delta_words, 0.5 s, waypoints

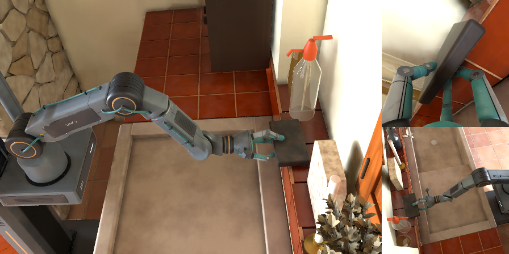R 180 1008 832, 100 7 -1, -7 100 0, 20, tips 0 -27 146, 7 11 142, -8 11 142. Camera 2044, -8 73 68, 99 11 0

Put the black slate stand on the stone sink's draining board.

R left 40 up 30 tipaway 0 close 15t500524489i487486488m513486489
